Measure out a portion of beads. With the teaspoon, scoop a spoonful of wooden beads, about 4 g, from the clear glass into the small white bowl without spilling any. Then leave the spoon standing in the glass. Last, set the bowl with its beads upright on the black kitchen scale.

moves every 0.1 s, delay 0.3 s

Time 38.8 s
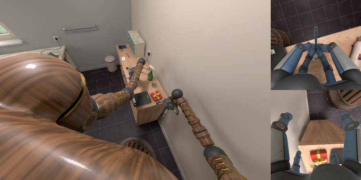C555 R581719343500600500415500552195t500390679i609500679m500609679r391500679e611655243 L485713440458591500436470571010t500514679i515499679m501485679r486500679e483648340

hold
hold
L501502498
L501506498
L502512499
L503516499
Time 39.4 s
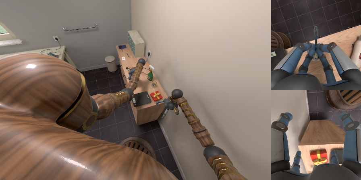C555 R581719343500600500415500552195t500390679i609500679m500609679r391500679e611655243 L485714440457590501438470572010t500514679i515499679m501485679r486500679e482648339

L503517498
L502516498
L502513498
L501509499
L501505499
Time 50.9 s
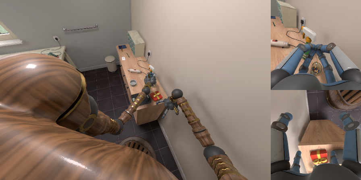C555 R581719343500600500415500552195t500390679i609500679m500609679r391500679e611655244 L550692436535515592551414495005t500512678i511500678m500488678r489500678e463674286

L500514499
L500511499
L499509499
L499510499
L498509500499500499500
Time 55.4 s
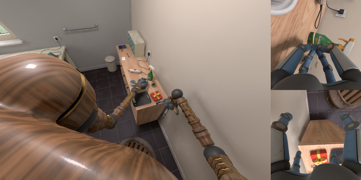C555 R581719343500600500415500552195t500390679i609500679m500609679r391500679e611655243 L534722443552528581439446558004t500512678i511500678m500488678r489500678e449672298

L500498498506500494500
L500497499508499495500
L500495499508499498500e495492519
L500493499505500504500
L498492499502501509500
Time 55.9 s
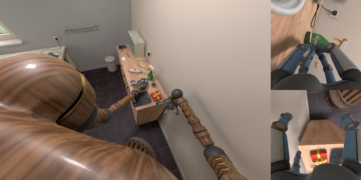C555 R581719343500600500415500552195t500390679i609500679m500609679r391500679e611655243 L534721443552513584431448551004t500512678i511501678m500488678r489500678e438668309

L499492498500501510500
L499494498500500507500
hold
hold
Li483503490m497514491r516499490
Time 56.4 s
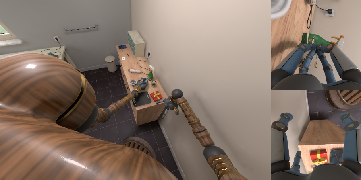C555 R581719343500600500415500552195t500390679i609500679m500609679r391500679e611655243 L534719443551514585438438548004t500512678i511501678m500488678r489500678e441670304

hold
hold
hold
L500497499
L500495499
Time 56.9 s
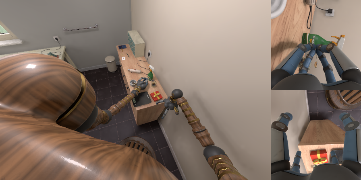C555 R581719343500600500415500552195t500390679i609500679m500609679r391500679e611655243 L533719443551514585438437548004t500512678i511500678m500488677r489500678e441670304

L498493498
L495491499
L491489500
L486487500
L481486500500500501500
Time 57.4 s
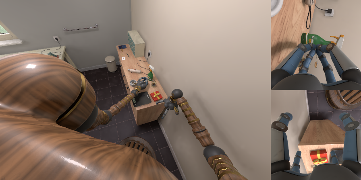C555 R581719343500600500415500552195t500390679i609500679m500609679r391500679e611655243 L533717443551514585438437548004t500512678i511500678m500488677r489500678e441670302

L477486501
L472487502
L467490503
L464493503
L463496503499501501500
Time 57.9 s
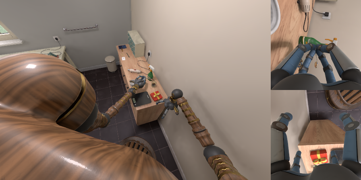C555 R581719343500600500415500552195t500390679i609500679m500609679r391500679e611655244 L523710444551515585439437548004t500512678i511500678m500488677r489500678e435670297

L462498503
L461500503500500501500
L461503504e462480518
L463507504
L464509503500501501500
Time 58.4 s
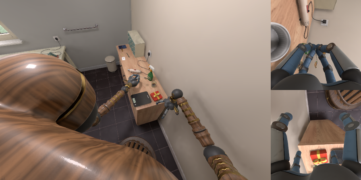C555 R581719343500600500415500552195t500390679i609500679m500609679r391500679e611655243 L503708446551516585440437548004t500512678i511500678m500488677r489500678e414664301

L464511503
L465513503499500501500t501488493m497514492
L469514503
L473514502500500501500
L477512501
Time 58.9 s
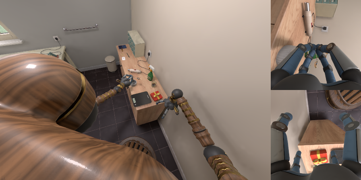C555 R581719343500600500415500552195t500390679i609500679m500609679r391500679e612655243 L482713449551517584440436549004t500512678i511500678m500488677r489500678e396650313

L481510501
L485509501e501496507
L489506500e502499504
L494503499e502499504
L497500499e501499503
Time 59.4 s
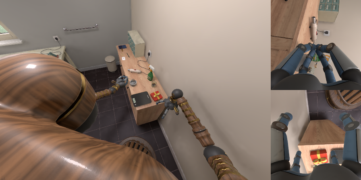C555 R582719343500600500415500552195t500390679i609500679m500609679r391500679e612655243 L469721450551518584441436549004t500512678i511500678m500488678r489500678e393643319

Le502500502
hold
hold
hold
hold
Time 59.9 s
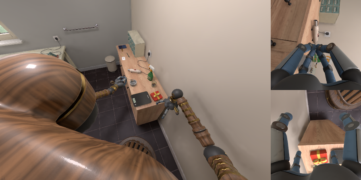C555 R582719343500600500415500552195t500390679i609500679m500609679r391500679e612655243 L466723450551518584441436549004t500512678i511500678m500488678r489500678e392643320

hold
L501499498
hold
L501498499
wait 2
L500499498501500503500
L500498498502500506500
L501497499505500509500
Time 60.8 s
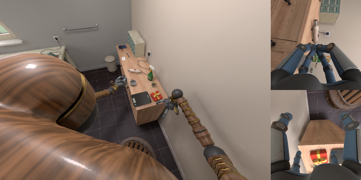C555 R581719343500600500415500552195t500390679i609500679m500609679r391500679e612655243 L466723450550518584441436549004t500512678i511500678m500488678r489500678e393643320

L501495499507500511500
L501495498508500512500
L501494498508500513500
L503493498509501514500
L503492497509501515500
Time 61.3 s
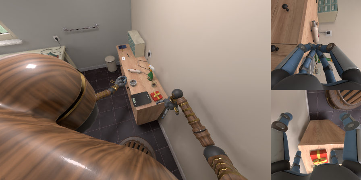C555 R581719343500600500415500552195t500390679i609500679m500609679r391500679e612655243 L466722450547518586454422542004t500512678i511500678m500488678r489500678e394647314

L505492496509501515500
L506490496509501515500
L508489496509501515500
L509487496509501515500
L510486494509501515500
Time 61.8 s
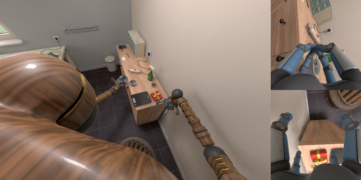C555 R581719343500600500415500552195t500390679i609500679m500609679r391500679e612655243 L468718450544517588480406528004t500512678i511500678m500488678r489500678e398654306

L510486494509502515500
L509489495507501512500
L507491496505500509500t501488493i483502490m498513493e509506493
L506492496504500508500e501501499
L507492496504500508500e497498502
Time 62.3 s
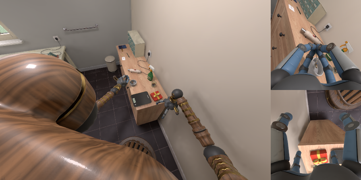C555 R581719343500600500415500552195t500390679i609500679m500609679r391500679e612655244 L473712448541515590508401513004t500512678i511500678m500488678r489500678e405661296

L507491496504500509500e496497503
L508490495504500510500e495496504
L508491495505500510500e495497504
L507491495504501508500e496497504
L504490497502500505500e496497503
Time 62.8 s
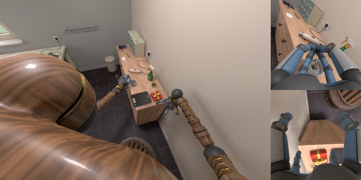C555 R581719343500600500415500552195t500390679i609500679m500609679r391500679e611655243 L477708446539515591525403506004t500511678i511500678m500487678r489500678e404660295

L504487497502500504500e495496504
L508482496502501505500e489491510
L515478496503500506500e480482523
L522477495503500506500e477474537
L531479494502500505500e483471546
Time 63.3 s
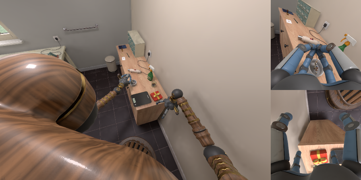C555 R581719343500600500415500552195t500390679i609500679m500609679r391500679e611655244 L480701445538515591536407500004t500511678i511500678m500487678r489500678e400657297

L539480494501500503500e498480542
L545483493501500502500
L547485492502500502500t501488493i483503490m498514492
L548488492501500502500
L549491492501500502500e533514511
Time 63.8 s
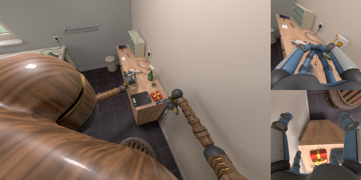C555 R582719343500600500415500552195t500390679i609500679m500609679r391500679e612655243 L498691442536515592544410497004t500511678i511500678m500487678r489500678e395646316

L548493492501500502500e536517507
L548495492501500502500e536513511
L548497492501500502500e538511513
L548499492
L544501493501500501500
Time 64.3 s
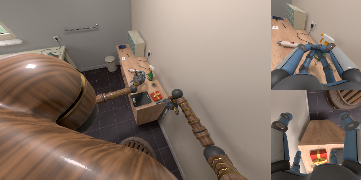C555 R581719343500600500415500552195t500390679i609500679m500609679r391500679e611655243 L525687439535515592547412496004t500511678i511500678m500487678r489500678e411653324

L539502493502500501500
L529503494501500501500
L518501496
L509500497
hold
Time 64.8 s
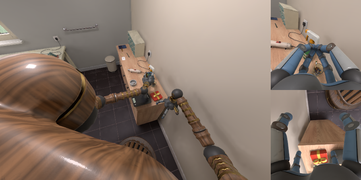C555 R581719343500600500415500552195t500390679i609500679m500609679r391500679e611655243 L547688436535515593550413495004t500511678i511500678m500487678r489500678e429657329

hold
hold
hold
L499504501501501501500
L497511502501500502500
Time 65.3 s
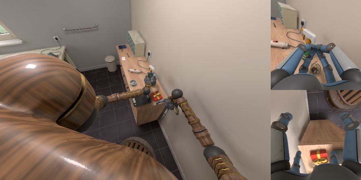C555 R581719343500600500415500552195t500390679i609500679m500609679r391500679e611655243 L550688436535515593550413495004t500511678i511500678m500487678r489500678e431657329

L497515500
L499518499
L500518499
L500516499
L500513498
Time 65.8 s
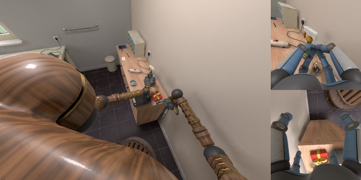C555 R581719343500600500415500552195t500390679i609500679m500609679r391500679e611655243 L549695436535514593551414494004t500511678i511500678m500487678r489500678e433657329

L499511498
L499510498
L499510499
L499508499499500498500
L498508500498500496500
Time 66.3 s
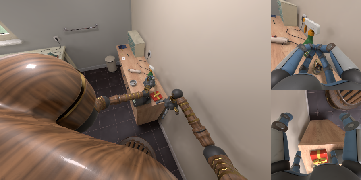C555 R581719343500600500415500552195t500390679i609500679m500609679r391500679e611655243 L549703436535514593551414494004t500511678i511500678m500488678r489500678e435659328

L496507501496500492500
L494506501495500488500
L492507502494500486500
L493507502494500486500
L495507501494500486500
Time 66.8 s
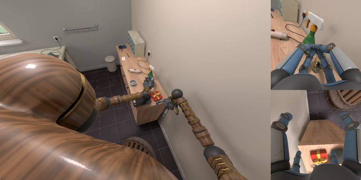C555 R581719343500600500415500552195t500390679i609500679m500609679r391500679e611655243 L547708437536515592540408499004t500511678i511500678m500488678r489500678e436660326

L496506500495500487500
L497505500496500490500
L498503500496500491500t501488493r516498491
L496501500496500490500
L493500501495500488500
